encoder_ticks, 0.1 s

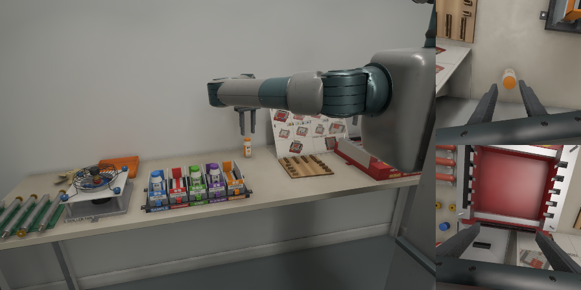R joints 96 50 -103 103 -88 81 -127, 603 -300 169, 0 0 -100, 0 100 0, 128. L joints 84 38 -86 76 -95 88 -128, 716 298 144, 0 0 -100, -25 97 0, 49. Torso joints 791. Base. Camera -518 654 601, 91 -14 -38, -18 -98 -6
3141,2612,878,3220,1046,2971,601,128,2999,2481,1064,2909,971,3053,594,49,791,0,0,2048

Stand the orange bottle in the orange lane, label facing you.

3141,2612,879,3220,1046,2971,601,128,2994,2481,1063,2907,968,3047,592,49,791,0,0,2048
